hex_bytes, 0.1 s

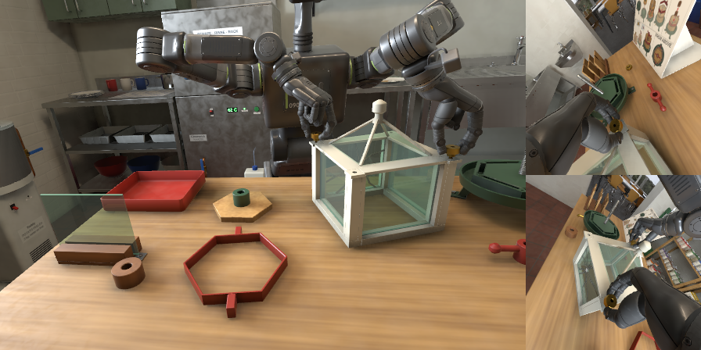R 116 210 732, 0 100 0, 86 0 -51, 21, tips 15 29 124, 24 65 126, 6 65 125, -10 43 56, -22 42 51. L 356 210 572, 0 100 0, -100 0 -7, 21, tips 15 -29 124, 24 -65 126, 6 -65 126, -10 -43 56, -22 -42 51. Base. Camera 399, -3 39 92, 100 7 0

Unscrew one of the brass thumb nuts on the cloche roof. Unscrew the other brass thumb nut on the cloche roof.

8008008007FD801925C047FF7F17FC80180D7FE80080080080080080080080080080080080080480097CC0D7FF80D8028017F38028007F4802800800800800800800800800800
